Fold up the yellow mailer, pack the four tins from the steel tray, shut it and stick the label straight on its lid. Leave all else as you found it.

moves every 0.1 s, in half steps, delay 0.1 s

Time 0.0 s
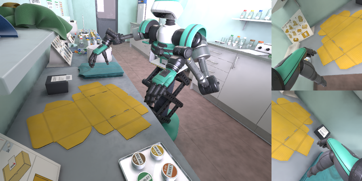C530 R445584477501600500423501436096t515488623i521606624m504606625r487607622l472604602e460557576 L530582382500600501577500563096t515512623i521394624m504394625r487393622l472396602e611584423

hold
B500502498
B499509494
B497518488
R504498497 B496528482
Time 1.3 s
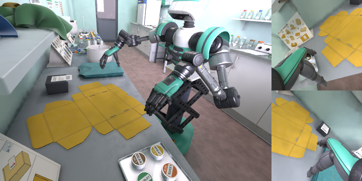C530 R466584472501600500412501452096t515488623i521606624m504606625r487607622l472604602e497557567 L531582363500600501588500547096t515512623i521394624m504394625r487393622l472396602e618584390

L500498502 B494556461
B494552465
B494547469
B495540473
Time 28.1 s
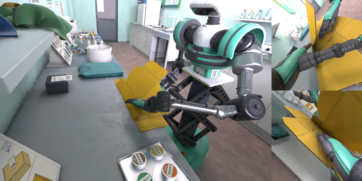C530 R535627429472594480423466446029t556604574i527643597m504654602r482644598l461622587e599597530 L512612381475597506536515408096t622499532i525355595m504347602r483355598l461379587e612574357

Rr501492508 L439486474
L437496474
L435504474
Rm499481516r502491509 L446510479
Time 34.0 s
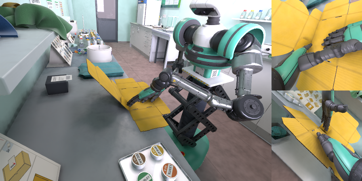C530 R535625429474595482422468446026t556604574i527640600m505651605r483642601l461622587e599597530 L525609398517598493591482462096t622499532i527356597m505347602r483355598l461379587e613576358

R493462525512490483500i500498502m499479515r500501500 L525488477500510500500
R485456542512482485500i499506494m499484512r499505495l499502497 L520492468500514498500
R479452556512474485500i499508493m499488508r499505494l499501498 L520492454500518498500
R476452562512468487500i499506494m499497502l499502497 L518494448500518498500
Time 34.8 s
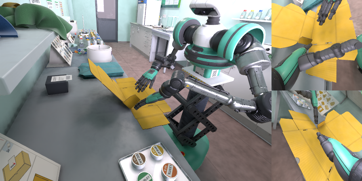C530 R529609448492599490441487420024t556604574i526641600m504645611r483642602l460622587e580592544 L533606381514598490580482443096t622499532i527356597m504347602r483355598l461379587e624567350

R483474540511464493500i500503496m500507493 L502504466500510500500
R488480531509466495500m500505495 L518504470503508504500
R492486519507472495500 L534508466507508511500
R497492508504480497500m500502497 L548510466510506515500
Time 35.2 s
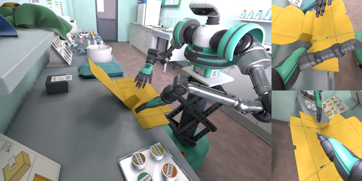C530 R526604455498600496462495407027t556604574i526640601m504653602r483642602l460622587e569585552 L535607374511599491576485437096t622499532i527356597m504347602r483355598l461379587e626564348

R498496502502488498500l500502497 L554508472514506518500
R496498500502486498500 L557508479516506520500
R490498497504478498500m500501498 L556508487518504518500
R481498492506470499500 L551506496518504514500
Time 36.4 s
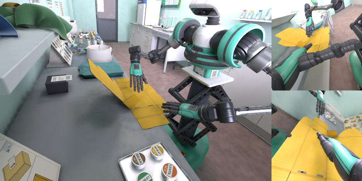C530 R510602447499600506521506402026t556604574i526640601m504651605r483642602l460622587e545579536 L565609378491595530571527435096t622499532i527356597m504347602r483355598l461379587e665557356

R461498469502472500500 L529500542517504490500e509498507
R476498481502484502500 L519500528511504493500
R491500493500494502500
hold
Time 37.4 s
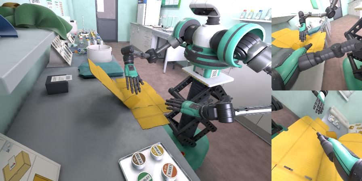C530 R503602442497600507536507407026t556604574i527640601m504651605r483642602l460622587e538575526 L570609385498592539571529436096t622499532i527356597m504347602r483355598l461379587e667557358

hold
hold
Rt503498501i500501498r500501498l500502498
Rt518481512i498494506m500498502
Rt521453530i496482515m500484512r501496503l501499501
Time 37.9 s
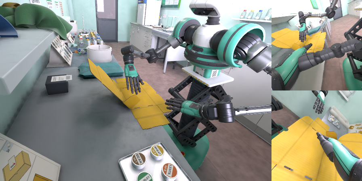C530 R503602442497600507536507407027t558603575i526639602m504651606r483641603l460622586e538575526 L570609385498592539571529436096t622499532i527356597m504347602r483355598l461379587e667557358

Rt499425543i496474518m500470517r503481513l505492509
Rt456412538i497475514m500462514r504474515l508489511
Rt446432519r503478511l509488511
Rt459466504r502488505
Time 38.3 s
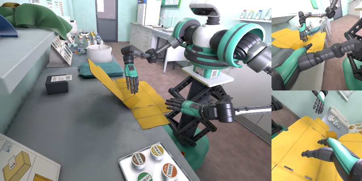C530 R503602442497600507536507407081t547514625i522608623m504613625r486617618l467614595e538575526 L570609385498592539571529436096t622499532i527356597m504347602r483355598l461379587e667557358

Rt482483497m500497500r501493502l503494504
Rl501497502
R500502500t495495498l501500500 L506500517
R502506502498500500500r500499500 L517500544
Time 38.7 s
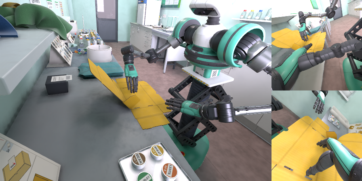C530 R503602442497600507536507407096t519489623i521603625m504607625r488607622l472603603e538575526 L570609386498592539571529436096t622499532i527356597m504347602r483355598l461379587e667557358

R502512502496500498500 L526504570
R502514504 L530506582
R502514504496500500500 L530510588
R502514504496500500500 L527514592e520494517
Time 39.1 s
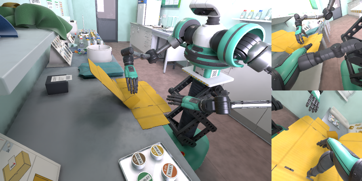C530 R503605443498600505536505407096t515488623i521603625m504607625r488607622l473603603e539576527 L575610400498592539571529436096t622499532i527356597m504347602r483355598l461379587e672557362

R502516504496500498500 L525518594502498500500e513492510
R500516504496500498500 L519524595
R502516504494500499500 L509530592
R502516504494500499500 L496536584
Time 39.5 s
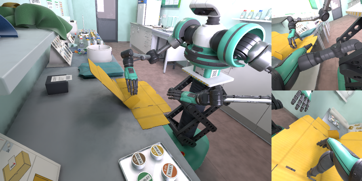C530 R504608443499600502536502407096t515488623i521603625m504607625r488607622l472603603e541577528 L580614419498592539572529436096t622499532i527356597m504347602r483355598l461379587e675556364

R502516504496500498500 L486542569
R500514504496500498500 L481548554
R502514504 L483552540
R502514504496500500500 L486554531
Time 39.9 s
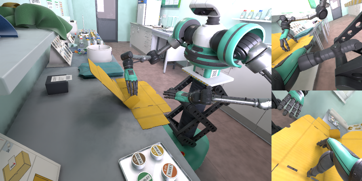C530 R504611444501600499536499407096t515488623i521603625m504607625r488607622l472603603e542579529 L577623432498592539571529436096t622499532i527356597m504347602r483355598l461379587e670565366

R502510502 L489542521
Rm500499500 L495520511
L498504502
Rm500499501
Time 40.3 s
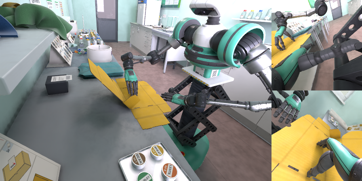C530 R504612444501600497536497407096t515488623i521603625m504607625r488607622l472603603e543579530 L576630436498592539571529436096t622499532i527356597m504347602r483355598l461379587e667572370

hold
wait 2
R500514500
R500522500
R500528502t500501500m499499501
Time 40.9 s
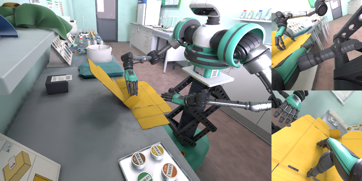C530 R504612444501600496536496407096t515487622i521603625m505607625r488607622l472603603e543579530 L576630436497592539571529436096t622499532i527356597m504347602r483355598l461379587e667572370

R500530502t500503500
R500534504t500505501
Rt500506501
Rm498500501
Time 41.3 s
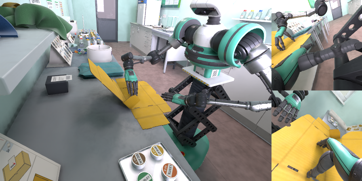C530 R504612444500600496536496407096t516487622i521603625m505607625r488607622l472603603e544579530 L576630436497592539571529436096t622499532i527356597m504347602r483355598l461379587e667572370

L496500500
hold
R502534502502500496500
hold
R500536502m497498502 L485500494
L465500486e481520506
L454498482
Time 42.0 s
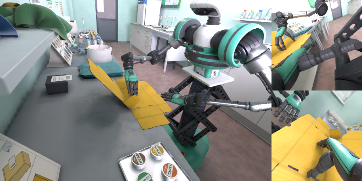C530 R504612444500600496536497407096t515487622i521604625m504607625r488607622l472603603e543579530 L575630436497592539571529436096t622499532i527356597m504347602r483355598l461379587e667573370

Rt499505501 L458496485
L469494488
Rm500498502
Rm501498502 L490480497
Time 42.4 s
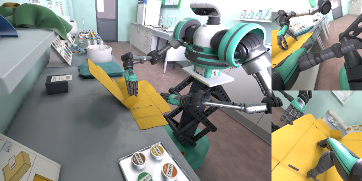C530 R504612444500600496536496407096t515487622i521604625m502607625r488607622l472603603e543579530 L568629433497592539571529436096t622499532i527356597m504347602r483355598l462380588e662577371

L492456497
Rm502498502 L487440494l499499499
L477436491
Rm502498502 L461440487
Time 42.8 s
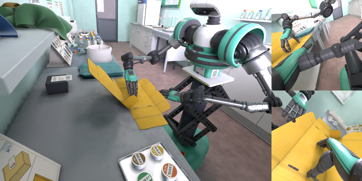C530 R504612444500600496535496407096t516487622i521604625m503607625r488607622l472603603e543579530 L567621433498592539571529436096t622499532i527356597m504347602r483355598l461380588e662576369

L450448482
Rt498505501 L442464477
L438480476
Rm502498501 L438494476
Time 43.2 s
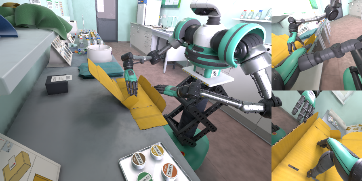C530 R504612444500600496535496406096t516487622i521604625m503607625r488607622l472603603e543579530 L558612429498592539571529436096t622499532i527356597m504347602r483355598l464382591e654578366

L442506477
Rm503498501 L446518477e462522512
Rt498505501 L450530480
Rm503497502 L461528485
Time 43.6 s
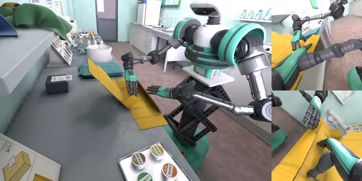C530 R504612444499600496535497406096t516487622i521604625m503607625r488607622l472603603e543579530 L548613426497592539571530436096t622499532i527356597m504347602r483355598l465380589e645582367

Rt497505501 L479518491
Rm503497502
hold
hold
Rm504497502
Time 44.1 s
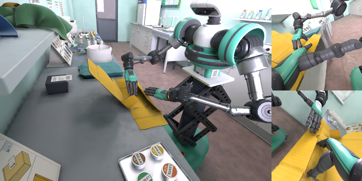C530 R504612444499600496535496406096t515487622i521604625m503607625r488607622l472603603e544579530 L545616425496592539570531436096t622499532i527356597m504347602r483355598l467379588e642584368

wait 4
Rt497505501
hold
hold
hold
L507494493501500494500
Rt496505501 L523480493499504494500
Rm504496502 L543480495
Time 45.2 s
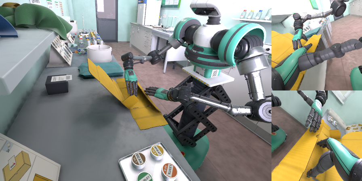C530 R503612444500600496534496406096t516487622i521604625m504607625r488607622l472603603e544580530 L547614424496592539570531435096t622499532i527356597m504347602r483355598l464378587e643583368

Rm504496501 L557488499500502496500
L562502501
Rt495506501 L556510503
L536512500
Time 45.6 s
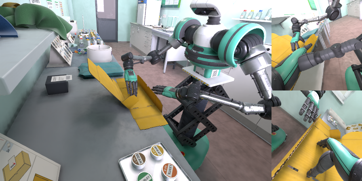C530 R503612444500600496534496406096t516487622i521604625m504606625r488607622l472603603e544580530 L558612424498592539569530434096t622499532i527356597m504347602r483355598l461379587e652577364

L517508492
L514512465494496499500
L520516434488492501500
L527516413481488504500e553450494
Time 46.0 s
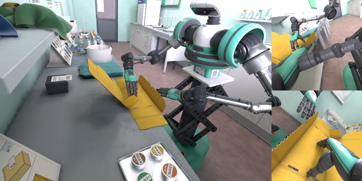C530 R503612444500600496534497406096t516487622i521604625m504607625r488607622l472603603e544579530 L563614420497593537570528435096t622499532i527356597m504347602r483355598l461379587e659572363

Rm503496502 L528516403477486503500e560452505
L530516401473480503500e560458519
L528518403472476501500
Rt494506500 L522518416474476499500
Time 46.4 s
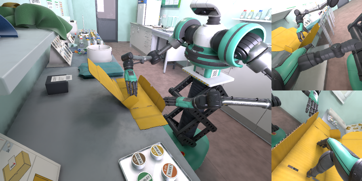C530 R503612444500600496534497406096t516487622i521604625m504607625r488607622l472603603e544579530 L570617400491597521577521440096t622499532i527356597m504347602r483355598l461379587e671563364

L512514435478480499500
Rt494506501m503495503 L501510462486488500500
L488504480490496501500
L464498484492502503500
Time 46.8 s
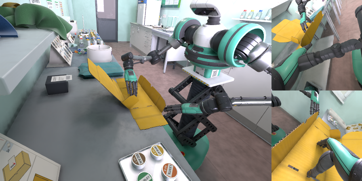C530 R503612444500600496534496406096t515487622i521604625m504607625r488607622l472603603e544580530 L572619388488599508584514447096t622499532i527356597m504347602r483355598l461379587e678560369

L440494479489504507500
R503538504 L426488477485510508500
L426486479481516508500
L429482485477522507500
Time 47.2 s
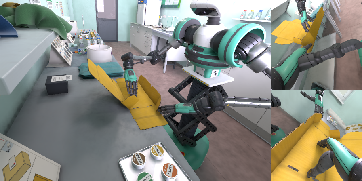C530 R504612444500600495534496406096t515487622i521604625m504606626r488607622l472603603e544580530 L561618384484599499580513442096t622499532i527356597m505347603r483356598l461379587e670562363

Rm503496501 L432482492477524507500
L432482494477526507500
L430484494479526508500
L430484496479526510500
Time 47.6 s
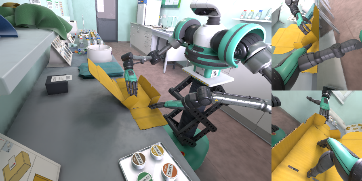C530 R504612444500600496534496406096t515487622i521604625m504606625r488607622l472603603e544580530 L547614381478597486568505427096t622499532i527356597m505347603r483355598l461379587e655561353

Rm504496502 L433486502478526512500
L444486511480526514500
L457488521480524514500
L468492530482522514500
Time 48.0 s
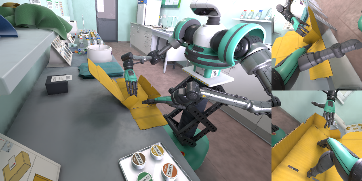C530 R504612444500600496534496406096t515487622i521604625m504607625r488607622l472603603e544580530 L535611382467592477553498415096t622499532i527357598m504347602r483355598l461379587e643565350

L473496537482522514500
L481500544487524510500
L488502547489524507500
L501508544494520503500
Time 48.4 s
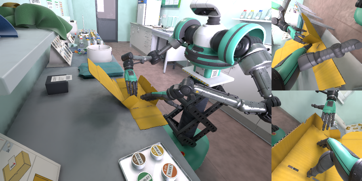C530 R504612444500600496534496406096t515487622i521604625m504607625r488607622l472603603e544580530 L530609390455585474539492408096t622499532i526357598m504347602r483355598l461379587e637569352

L508512535498514502500
L508510521
hold
hold
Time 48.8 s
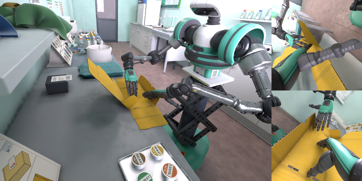C530 R504612444500600496534496406096t515488622i521604625m504607625r488607622l472603603e544580530 L532611396452584475532491406096t622499532i526357598m504347602r483355598l461379587e637570353

hold
Rt494505500
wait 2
Rt492506500
Rt493506501
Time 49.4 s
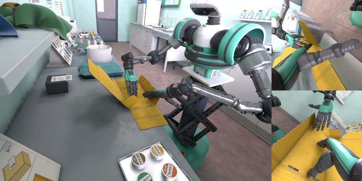C530 R504612444500600496534496406096t515487622i521604625m504607625r488607622l472603603e544580530 L532611396452584476532491406096t622499532i527357598m504347602r483355598l461379587e637571353

Rt494506501
Rt496506501m503495502
Rt497506501
L496502500500502498500
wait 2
Rt497506501 L498504500500500500500
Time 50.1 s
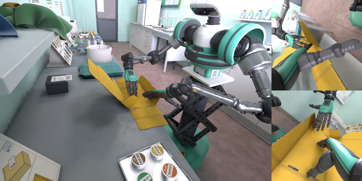C530 R503612444500600496534496406096t516487622i521604625m504607625r488607622l472603603e544580530 L532611396452584476531491405096t622499532i526357598m504347602r483355598l461379587e636570353

hold
hold
hold
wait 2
L492494483500490496500e500504504
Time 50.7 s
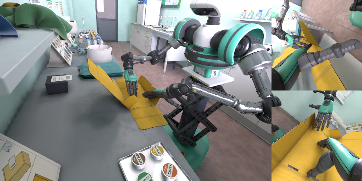C530 R503612444499600496534496406096t516487622i521604625m504607625r488607622l472603603e544580530 L532611396452584476531491405096t622499532i526357597m504347602r483355598l461379587e637570353

L488486466503480494500
L493488455503476492500
L504496454505478491500
L510502449510482487500
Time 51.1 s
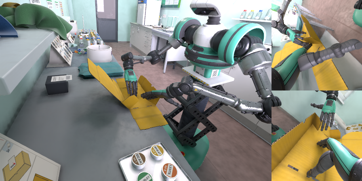C530 R503612444499600496534496406096t516487622i521604625m504607625r488607622l472603603e544579530 L531609391457586472541491409096t622499532i527357597m504347602r483355598l461379587e637570353

L512506447516484486500
L520512450520488484500
L529518457522490485500
L541518459524488485500
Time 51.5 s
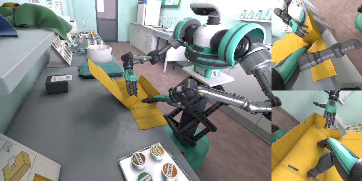C530 R503612444500600496534496406096t516487622i521604625m504607625r488607622l472603603e544579530 L535610381469592477550496414096t622499532i527356597m504347602r483355598l461379587e640565350

L549514460524484483500e545468493
L559510463522478483500e555464497
Rm503494502 L566510470522476485500e564468506
L571510480520474488500e574482523
